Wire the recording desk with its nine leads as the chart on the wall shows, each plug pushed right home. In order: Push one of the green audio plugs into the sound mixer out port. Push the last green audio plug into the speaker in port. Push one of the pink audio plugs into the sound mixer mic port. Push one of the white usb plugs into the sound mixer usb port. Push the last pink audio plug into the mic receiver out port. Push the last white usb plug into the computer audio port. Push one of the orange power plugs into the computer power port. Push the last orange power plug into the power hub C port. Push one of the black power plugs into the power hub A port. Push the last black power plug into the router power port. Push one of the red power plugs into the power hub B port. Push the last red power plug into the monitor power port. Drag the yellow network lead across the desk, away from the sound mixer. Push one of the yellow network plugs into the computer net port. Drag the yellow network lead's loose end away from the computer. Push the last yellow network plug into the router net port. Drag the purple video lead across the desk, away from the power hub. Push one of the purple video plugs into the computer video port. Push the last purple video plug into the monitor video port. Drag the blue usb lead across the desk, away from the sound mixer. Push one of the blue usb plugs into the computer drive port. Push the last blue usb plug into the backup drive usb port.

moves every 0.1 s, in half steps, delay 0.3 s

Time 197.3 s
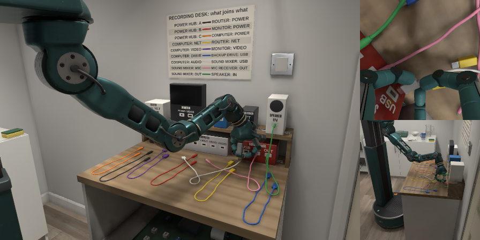C515 R560598467505599509400505498013t500482637i508504631m485509637e490556420

R507500511500498500500
R506500510
R504500509
R502498508
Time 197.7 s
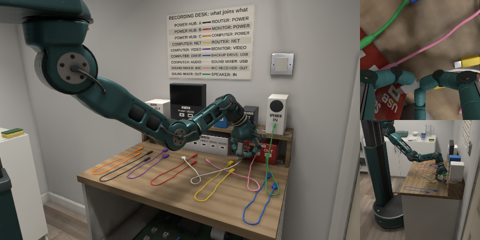C515 R561598469505599509400505497013t500482637i508504631m485509637e491555421

R503498507
R504500505
hold
R502500504
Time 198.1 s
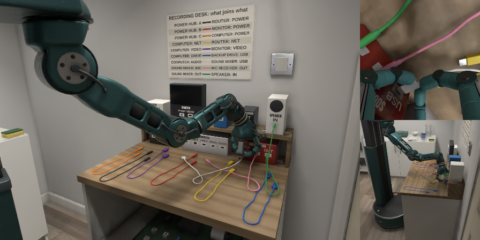C515 R562598470505599509400505496013t500482637i508504631m485509637e492553422

hold
hold
R502496504504500498500
R502494504507500497500
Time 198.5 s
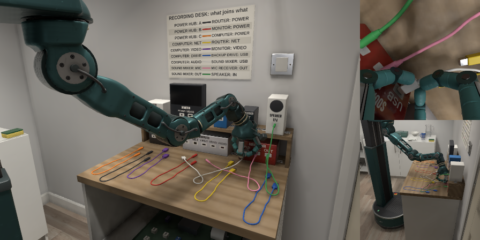C515 R562598470505599509400505496013t500482637i508504631m485509637e492553422

R502492504509500496500
R501492505509500496500
R500496504507500497500
hold
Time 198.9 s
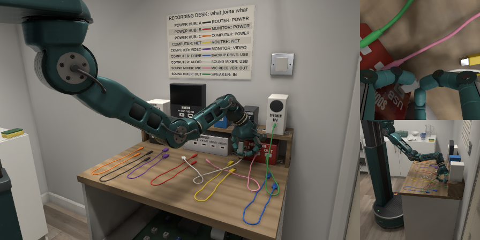C515 R562598471506599513400507496013t500482637i508504631m485509637e491555421

hold
hold
Rt500511493i496498498m514492490
Rt500518488i489493491m522487481
Rt500524481i482490483m529483470
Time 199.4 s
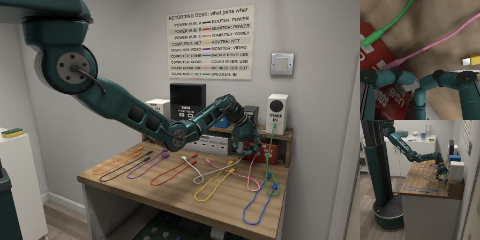C515 R562597471508599515400508497013t500482637i508504631m485509638e491556420

Ri486492486m530483469
R502498504t500524480i493496496
Ri501500505
R502498504501500498500i502501507
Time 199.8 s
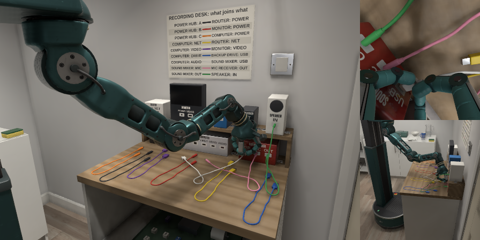C515 R562597471508599515400508497013t500483637i492496618m484509638e491556420

R503500507505500496500i501501503m531482468
R505500508509500496500i499500499
R506498510512500496500
R507498511511500493500
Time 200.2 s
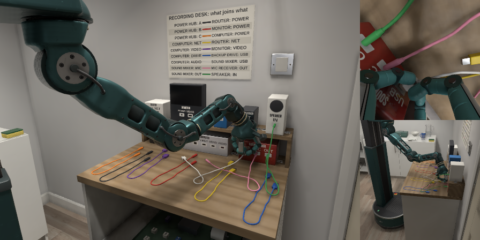C515 R562597471509598516400509497012t500484638i492496623m484509639e490557420

R506498513511500493500
R508496514513500494500
hold
hold
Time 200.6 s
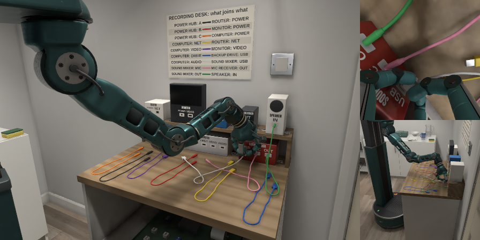C515 R562598471512597522401513497013t500483638i492495621m484509639e489560418

hold
R508494514
R509492517
R510490518
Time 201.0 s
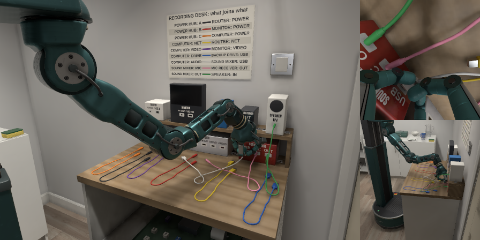C515 R563598472513596525401514498013t500483638i492495621m485509639e488561417

R509490520
R506496513
R506498513
hold
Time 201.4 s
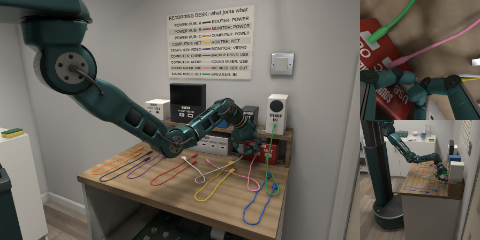C515 R563597473513596525401514498013t500483638i492495621m485509639e489560417

R506496513
hold
hold
R506496510
R503496507
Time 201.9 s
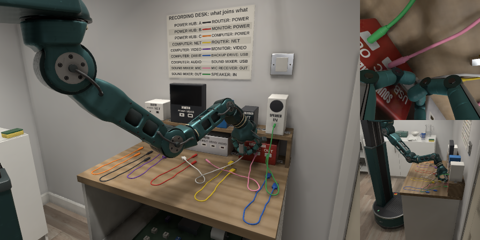C515 R563597473513596525401514498013t500483638i492495621m485509639e489560418

R501496503
R498496499
hold
hold
Rt500519484m525486477
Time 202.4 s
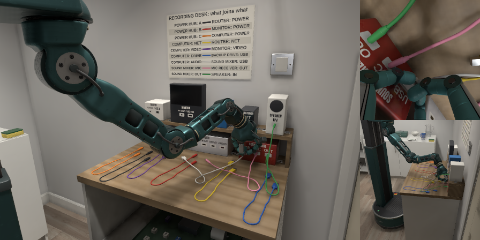C515 R563597472513596526401514498013t500483638i492495621m485509639e488561417

Rt500507495m510494494
Rt500499500m500500501
Ri501501500m499501500
Rt500498500i502501501m498501500
Rt500497500i503502501m497502500
Rt500495499i508505504m495503499
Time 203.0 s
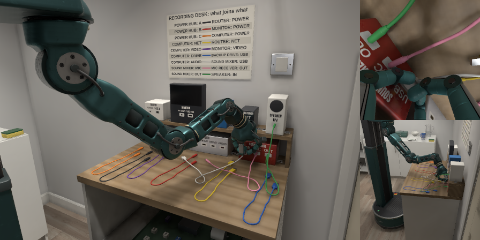C515 R563597473513596526401514498013t500482639i492495621m485509639e488561417

Rt500495498i519511509m495503498
Rt500499498i520511511m498501498
Ri516509510m501499499
Ri510506506m502499499
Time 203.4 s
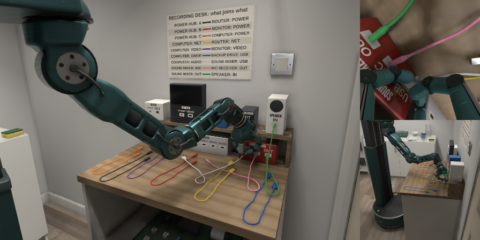C515 R563597473513596526401514498015t500478638i497498623m481511639e488561417

Rt500501500i507504504
R501500498i506503504
R499494497i505503504
R497490493
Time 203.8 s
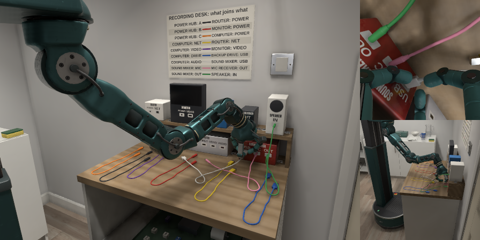C515 R563597472513596526401514498025t500478636i515509634m481511637e488561417

R492486486i503502502
R488486477i500500499
R487488467i498499499
R488492458i498499499
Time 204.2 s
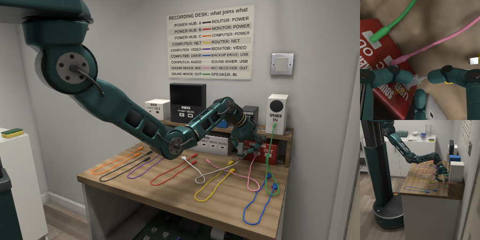C515 R563595472513596526401514498028t500478637i520512638m481511637e488562416

R487498443
R487500436
R491500457
hold
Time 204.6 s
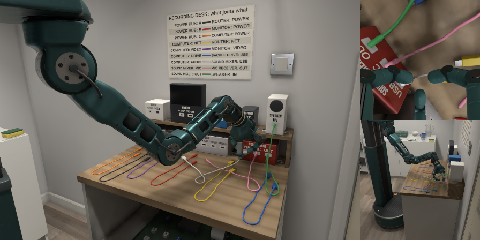C515 R560593464514596526401515498027t500478637i519511637m481511637e485567411

hold
R499500502
hold
hold
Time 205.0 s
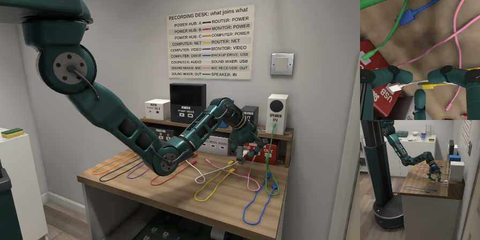C515 R558593457514595526401515498027t500478637i519511637m481511637e484569408

R500500500
hold
R502502501e497494498
Re495488497
